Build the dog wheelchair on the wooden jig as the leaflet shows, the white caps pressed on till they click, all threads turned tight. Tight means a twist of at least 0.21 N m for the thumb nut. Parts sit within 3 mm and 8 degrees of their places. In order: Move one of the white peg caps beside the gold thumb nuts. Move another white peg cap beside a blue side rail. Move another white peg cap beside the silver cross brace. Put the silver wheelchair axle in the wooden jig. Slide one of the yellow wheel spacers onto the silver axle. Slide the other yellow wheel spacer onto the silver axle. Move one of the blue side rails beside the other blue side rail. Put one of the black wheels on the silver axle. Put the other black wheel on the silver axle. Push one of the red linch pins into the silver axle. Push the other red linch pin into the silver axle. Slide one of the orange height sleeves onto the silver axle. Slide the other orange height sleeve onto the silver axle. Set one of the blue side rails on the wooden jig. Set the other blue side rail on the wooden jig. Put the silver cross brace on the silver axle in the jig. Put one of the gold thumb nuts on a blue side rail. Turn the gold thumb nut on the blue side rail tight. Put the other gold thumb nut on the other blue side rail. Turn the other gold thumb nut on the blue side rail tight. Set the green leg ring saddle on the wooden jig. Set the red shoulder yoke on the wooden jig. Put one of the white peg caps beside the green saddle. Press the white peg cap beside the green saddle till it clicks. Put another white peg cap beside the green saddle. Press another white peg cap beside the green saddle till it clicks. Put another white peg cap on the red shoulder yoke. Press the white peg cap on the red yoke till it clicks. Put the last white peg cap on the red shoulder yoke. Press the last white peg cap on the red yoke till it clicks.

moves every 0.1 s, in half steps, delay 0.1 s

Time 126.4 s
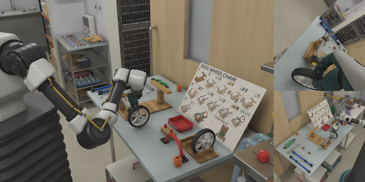C525 R492658530519598509461499592015t515530625i524559626m506561625r490543556l478542551e456634440

R485500511505500491500
R475502521508500480500
R466504527509500478500
R468502526510500480500
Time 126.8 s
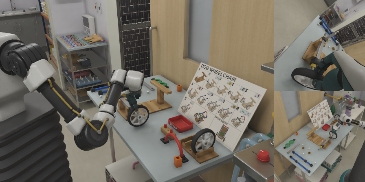C525 R490659532525596512461498592015t515530625i524559626m506561625r490543556l478542551e451637441

R477500522507500486500
R487498515
hold
R497498504
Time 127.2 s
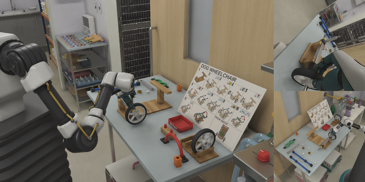C525 R486659537534592517461498592015t515530625i524559626m506561625r490543556l478542551e442644447

hold
hold
hold
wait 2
Rt503515496i498489496m500495498
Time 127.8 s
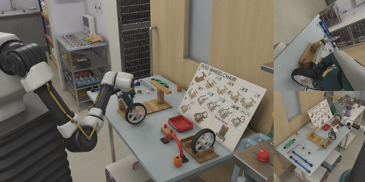C525 R486660537534593517461498592015t515530625i524559626m507561625r490543556l478542551e441644447

R498498501t501505499i499496499m500498499
Rt500499500i500501500m500501500
Rt500497500i500503500m500503500
Rt500495500i500505500m500505500
Rt500493499i500512499m500509500r500498504l500498503
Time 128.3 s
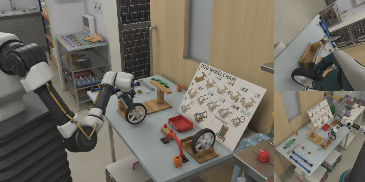C525 R486660537534593517461498592020t515527625i524561626m507563625r490543556l478542551e441644447

Rt500496499i500509499m500506500l500499503
Rt500499499i500505499r500498507l501498506
R498494501t500502500r500500504l501499503
R493478499i500499500r500500504
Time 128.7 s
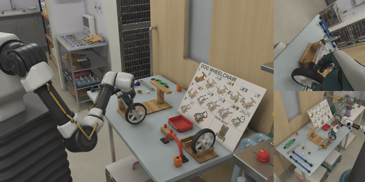C525 R486660537534593517461498592032t515523624i524570625m507569625r490541562l478540556e442644447

R490460498r500500502l500500502
R488450497r500500502
R487452495r500500502
R490468498l500500502
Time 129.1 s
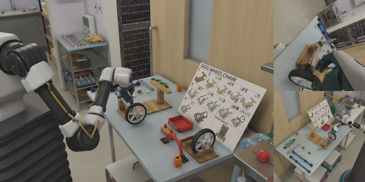C525 R484653536534592517461498592030t515524624i524570625m507569625r490541564l478540558e444643447

Rr500499501
Rr500499501
Rl501499501
hold
R501496497500504500500t500495500i500504500m500504500
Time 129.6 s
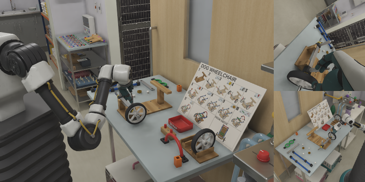C525 R484650536534593517461498592030t515524624i524570625m507569625r490540566l479539560e445642446

R509496491503512501500
R519496484504524503500
R527496478506534504500
R532496474506538504500
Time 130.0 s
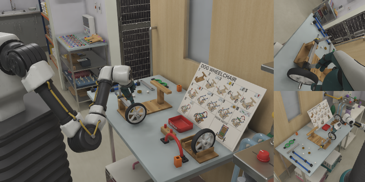C525 R487650534534593514472496596039t515520624i524573625m507573625r490540566l479539560e446641443

R534496473507540501500
R534494473505540502500
R532494474506540504500
R533494476508540503500
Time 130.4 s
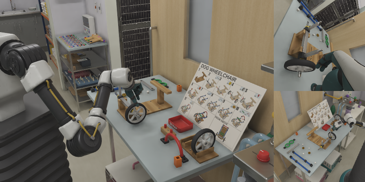C525 R494649528535593509499491600039t515520624i524573625m507573625r490540566l479539560e448638435

R535496475508540503500
R535496472505540502500
R534496473505540502500
R535496475506540504500
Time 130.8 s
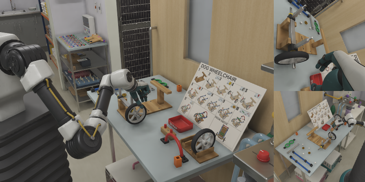C525 R501649522535594504527486595039t515520624i524573625m507573625r490540566l479539560e449636430

R535496475506540504500
R535496475506540504500
R534496473505540502500
R535494472505540502500
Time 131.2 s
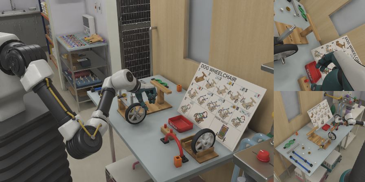C525 R509649516532595499553483583039t515520624i524573625m507573625r490540566l479539560e449635429

R535494472505542502500
R535494475506540504500
R535496475508540503500
R536494474507540501500
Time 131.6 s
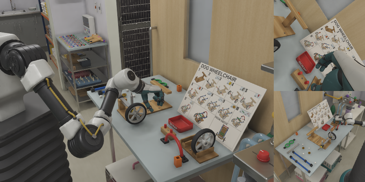C525 R516648510529596494574481564039t515520624i524573625m507573625r490540566l479539560e450635430

R535496472505540502500
R535494475506540504500
R535494475506540504500
R534494473506540504500
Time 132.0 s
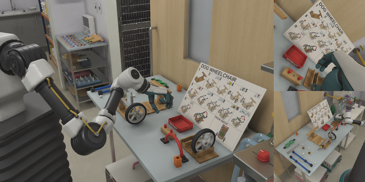C525 R524648504525597492590480539039t515520624i524573625m507573625r490540566l479539560e452634433

R535496472506540504500
R535494472505540502500
R535494472505540502500
R534494473506540504500
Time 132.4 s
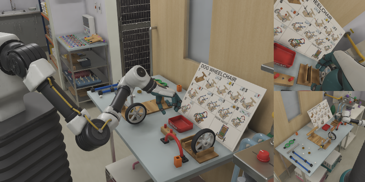C525 R531647498520598490598482512039t515520624i524573625m507573625r490540566l479539560e455633437

R535494472506540504500
R535494472506540504500
R535494470505540502500
R535494470505540502500
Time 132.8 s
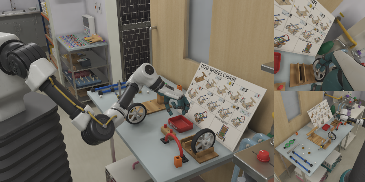C525 R538647493514599490597485484039t515520624i524573625m507573625r490540566l479539560e459632442

R535494470506540504500
R535494472506540504500
R535494472506540504500
R535494470505540502500
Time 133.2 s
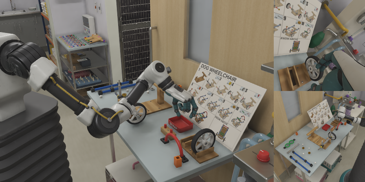C525 R546646487508599491589489456039t515520624i524573625m507573625r490540566l479539560e463629448

R535494470507540501500
R533494471508540503500
R533494471506540504500
R535494470506540504500
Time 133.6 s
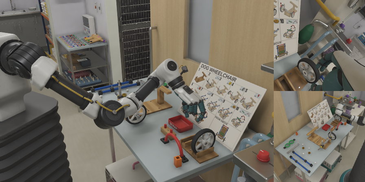C525 R553646481504600495574494433039t515520624i524573625m507573625r490540566l479539560e468624455

R535494470505540502500
R531494472505538502500
R525494477505530502500
R516494482503522501500
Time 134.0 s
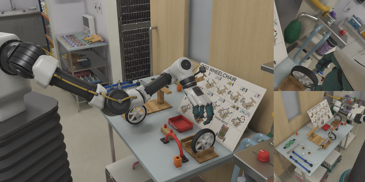C525 R560646475500600498553498415039t515520624i524573625m507573625r490540566l479539560e474617464

R509494487503516501500
R503494492
hold
hold
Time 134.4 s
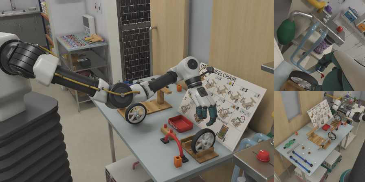C525 R563645473499600500545500411039t515520624i524573625m507573625r490540566l479539560e476612468

hold
hold
hold
R495496498
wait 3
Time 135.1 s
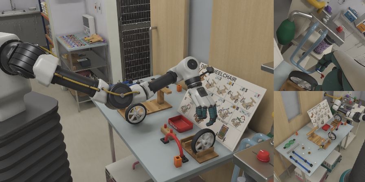C525 R563645473499600500545500411039t515520624i524573625m507573625r490540566l479539560e476612468

R497516499499502498500
R496536500
R495548498
R495542498
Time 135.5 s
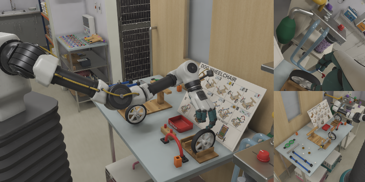C525 R563650473500600500544500410039t515520624i524573625m507573625r490540566l479539560e476613468

R495534498
R496524500
hold
R496500500
